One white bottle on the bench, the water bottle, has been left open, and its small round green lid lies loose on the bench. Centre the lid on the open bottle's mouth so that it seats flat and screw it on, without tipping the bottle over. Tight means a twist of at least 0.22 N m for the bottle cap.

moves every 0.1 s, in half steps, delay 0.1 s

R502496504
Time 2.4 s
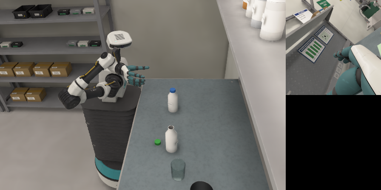C536 R492663522598499479479491403096t515488623i521606624m504606625r487607622l472604602e386698530

R501492506
R498484506e502496494
R498472506e500482493
R496460505e500468490
R498454506e496452495
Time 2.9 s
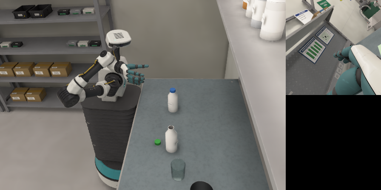C536 R492659522598499479479491403096t515488623i521606624m504606625r487607622l472604602e385695531

R500446507498500499500e489438505
R502438507e483424520
R504442505e487432515
R502450504e494442505
R502458504e498456493
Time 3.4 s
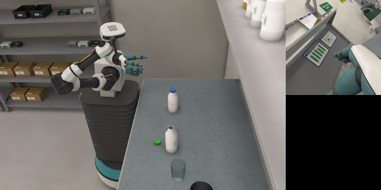C536 R491646522598498479479490403096t515488623i521606624m504606625r487607622l472604602e380677536

R503456502e497450498
R504456505e497450498
R504454505500500500500e497446500
R504454505e498450496
R505456504e500454493
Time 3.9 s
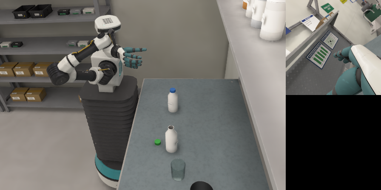C536 R491636522598498479479490403096t515488623i521606624m504606625r487607622l472604602e378663538

R505454504e500452497
R505456504e500452497
R505456504e501452496
R505454504e501452496
R505456504e502454494
